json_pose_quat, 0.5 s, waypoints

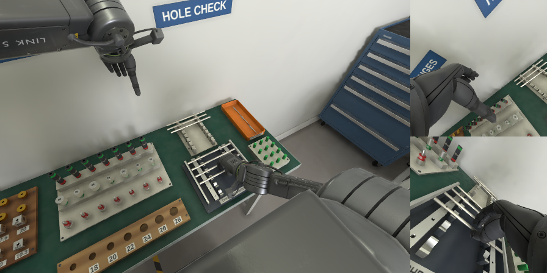R 368 -252 866, 20 0 -98, 98 2 20, 13, tips 13 27 105, 20 52 105, 6 52 106, -9 34 55, -18 33 50. L 562 -65 1198, 0 0 -100, -100 0 0, 81, tips 13 10 103, 18 -89 104, 3 -90 105, -11 -90 102, -24 -88 86. Base. Head -29 52. Camera 119 -38 1476, 54 -30 -79, -48 -88 0
{"right": {"position": [0.368, -0.252, 0.866], "rotation": [0.071, 0.696, 0.711, 0.068], "gripper": 0.013, "thumb": [0.013, 0.027, 0.105], "index": [0.020, 0.052, 0.105], "middle": [0.006, 0.052, 0.106], "ring": [-0.009, 0.034, 0.055], "little": [-0.018, 0.033, 0.050]}, "left": {"position": [0.562, -0.065, 1.198], "rotation": [0.000, 0.707, -0.707, -0.001], "gripper": 0.081, "thumb": [0.013, 0.010, 0.103], "index": [0.018, -0.089, 0.104], "middle": [0.003, -0.090, 0.105], "ring": [-0.011, -0.090, 0.102], "little": [-0.024, -0.088, 0.086]}, "base": [0.000, 0.000, 0.000], "head": [-0.499, 0.901]}

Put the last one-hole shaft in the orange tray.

{"right": {"position": [0.563, -0.250, 0.892], "rotation": [0.077, 0.696, 0.709, 0.079], "little": [-0.017, 0.033, 0.049]}, "left": {"position": [0.562, -0.065, 1.197]}}
